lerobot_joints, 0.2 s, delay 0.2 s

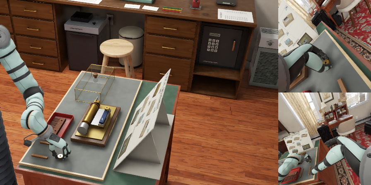R joints 18 71 -14 132 -110 38 -115, 411 -136 1079, -5 91 -41, 99 1 -10, 81, tips 13 -10 103, 18 89 104, 3 90 105. L joints 28 14 -29 99 29 -118 103, 495 164 827, 0 0 -100, -87 -50 0, 15, tips 13 -23 104, 18 -50 106, 3 -52 105. Torso joints 275. Base. Camera 1328 -485 1894, -46 67 -58, 80 59 4
{"right_j1.pos": 17.9, "right_j2.pos": 71.3, "right_j3.pos": -14.3, "right_j4.pos": 131.7, "right_j5.pos": -109.8, "right_j6.pos": 38.2, "right_j7.pos": -114.8, "right_grip.pos": 100, "right_thumb_x.pos": 12.6, "right_thumb_y.pos": -10.3, "right_thumb_z.pos": 103.3, "right_index_x.pos": 17.8, "right_index_y.pos": 89.0, "right_index_z.pos": 104.3, "right_middle_x.pos": 3.4, "right_middle_y.pos": 89.6, "right_middle_z.pos": 105.3, "left_j1.pos": 28.3, "left_j2.pos": 14.1, "left_j3.pos": -29.3, "left_j4.pos": 99.2, "left_j5.pos": 28.9, "left_j6.pos": -117.8, "left_j7.pos": 102.6, "left_grip.pos": 19, "left_thumb_x.pos": 13.1, "left_thumb_y.pos": -23.3, "left_thumb_z.pos": 104.4, "left_index_x.pos": 17.5, "left_index_y.pos": -49.5, "left_index_z.pos": 105.7, "left_middle_x.pos": 3.5, "left_middle_y.pos": -52.4, "left_middle_z.pos": 105.3, "t1.pos": 274.9, "forward.pos": 0.0, "left.pos": 0.0, "turn_left.pos": 0.0}

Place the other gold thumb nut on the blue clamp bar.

{"right_j1.pos": 17.9, "right_j2.pos": 71.3, "right_j3.pos": -14.2, "right_j4.pos": 131.7, "right_j5.pos": -109.7, "right_j6.pos": 38.2, "right_j7.pos": -114.8, "right_grip.pos": 100, "right_thumb_x.pos": 12.6, "right_thumb_y.pos": -10.3, "right_thumb_z.pos": 103.3, "right_index_x.pos": 17.8, "right_index_y.pos": 89.0, "right_index_z.pos": 104.3, "right_middle_x.pos": 3.4, "right_middle_y.pos": 89.6, "right_middle_z.pos": 105.3, "left_j1.pos": 29.1, "left_j2.pos": 12.0, "left_j3.pos": -26.1, "left_j4.pos": 102.2, "left_j5.pos": 30.8, "left_j6.pos": -123.7, "left_j7.pos": 101.7, "left_grip.pos": 0, "left_thumb_x.pos": 13.2, "left_thumb_y.pos": -31.4, "left_thumb_z.pos": 102.3, "left_index_x.pos": 17.5, "left_index_y.pos": -43.0, "left_index_z.pos": 103.7, "left_middle_x.pos": 3.5, "left_middle_y.pos": -48.6, "left_middle_z.pos": 104.1, "t1.pos": 275.0, "forward.pos": 0.1, "left.pos": 0.0, "turn_left.pos": 0.0}
